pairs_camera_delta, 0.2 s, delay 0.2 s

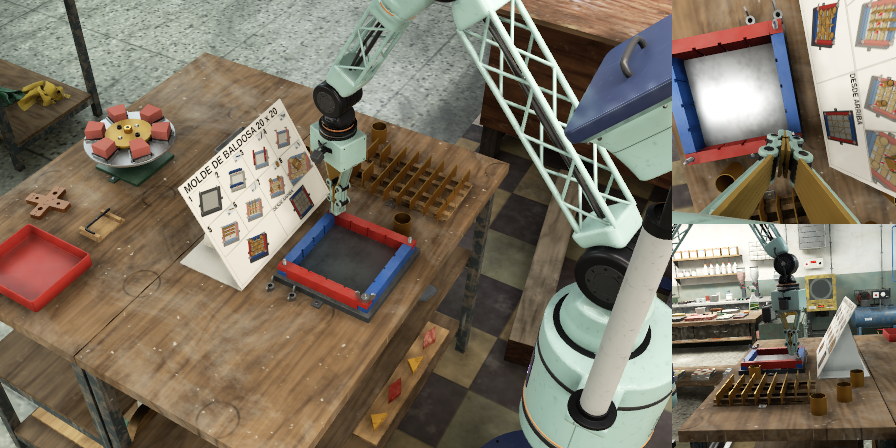R 6 -47 1982, 1 73 68, -64 -52 56, 0. Base. Camera 1403, 0 -73 -68

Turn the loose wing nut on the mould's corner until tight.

position x=-10 y=-22 z=+2 rotation rx=-0.6 ry=-9.0 rz=-8.3 grip=+40 | base forward=+0 left=+0 turn_left=+0.0
